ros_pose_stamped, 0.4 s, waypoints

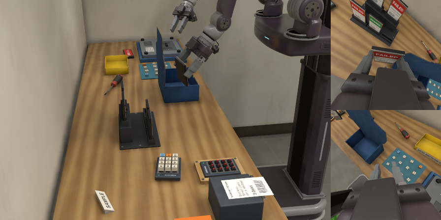R 490 -284 1037, 47 59 -66, 78 -62 0, 34. L 528 227 1011, 64 9 -76, 37 -91 20, 69. Base. Camera 715 1567 1496, -8 -90 -44, -100 10 -2
right_pose: {position: {x: 0.4895, y: -0.2836, z: 1.0369}, orientation: {x: -0.821, y: -0.397, z: -0.370, w: 0.178}}
right_gripper: {position: 0.0340}
left_pose: {position: {x: 0.5277, y: 0.2269, z: 1.0113}, orientation: {x: 0.914, y: 0.215, z: 0.342, w: 0.031}}
left_gripper: {position: 0.0694}
base: {forward: 0.0000, left: 0.0000, turn_left: 0.000}

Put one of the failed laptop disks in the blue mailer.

right_pose: {position: {x: 0.4893, y: -0.2832, z: 1.0367}, orientation: {x: -0.821, y: -0.397, z: -0.370, w: 0.178}}
left_pose: {position: {x: 0.4957, y: 0.1972, z: 1.0208}, orientation: {x: 0.889, y: 0.367, z: 0.263, w: 0.073}}
left_gripper: {position: 0.0550}
base: {forward: -0.0001, left: 0.0001, turn_left: 0.000}
